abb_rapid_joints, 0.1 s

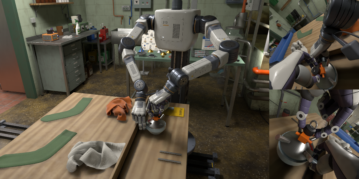R joints 71 -1 -119 49 -147 24 -98, 677 73 23, 14 11 -98, 91 37 18, 13, tips 15 32 125, 23 60 125, 7 60 125, -11 43 56, -22 42 51. L joints 70 34 -89 70 92 -40 -23, 653 139 116, -1 0 -100, -61 79 1, 27, tips 15 -25 124, 24 -67 125, 6 -68 125, -10 -43 56, -22 -42 51. Torso joints 797. Base. Camera 1494 517 662, -78 -47 -41, -51 86 -2
T_ROB_R: MoveAbsJ [70.6,-0.8,-119.4,49.0,-147.0,23.6,-97.5], vmax, fine, tool0;
T_ROB_R: g_MoveTo 13.0;
T_ROB_R: Set_thumb [15.4,32.0,124.5];
T_ROB_R: Set_index [23.4,59.9,125.4];
T_ROB_R: Set_middle [6.8,60.0,124.7];
T_ROB_R: Set_ring [-10.6,42.6,56.1];
T_ROB_R: Set_little [-21.9,41.6,51.2];
T_ROB_L: MoveAbsJ [70.3,34.4,-89.1,70.1,91.9,-40.2,-22.8], vmax, fine, tool0;
T_ROB_L: g_MoveTo 27.0;
T_ROB_L: Set_thumb [15.4,-25.3,124.0];
T_ROB_L: Set_index [23.8,-67.0,124.8];
T_ROB_L: Set_middle [6.0,-67.7,125.1];
T_ROB_L: Set_ring [-10.4,-43.2,55.7];
T_ROB_L: Set_little [-22.0,-41.7,50.7];
Set_torso [797.1];
Set_base [0.0,0.0,0.0];

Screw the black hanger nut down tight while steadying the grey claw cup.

T_ROB_R: MoveAbsJ [70.5,-0.8,-119.4,48.8,-147.0,23.4,-97.5], vmax, fine, tool0;
T_ROB_R: g_MoveTo 0.1;
T_ROB_R: Set_thumb [16.0,48.9,119.4];
T_ROB_R: Set_index [22.1,49.8,122.0];
T_ROB_R: Set_middle [6.4,54.7,122.5];
T_ROB_R: Set_ring [-10.8,42.9,55.8];
T_ROB_R: Set_little [-21.2,41.0,51.7];
T_ROB_L: MoveAbsJ [70.5,35.9,-91.0,77.2,70.4,-38.4,10.9], vmax, fine, tool0;
T_ROB_L: g_MoveTo 40.4;
T_ROB_L: Set_thumb [15.4,-19.3,124.0];
T_ROB_L: Set_index [23.8,-74.1,124.9];
T_ROB_L: Set_middle [6.0,-74.7,125.1];
T_ROB_L: Set_ring [-10.4,-41.2,61.7];
T_ROB_L: Set_little [-21.0,-39.7,55.7];
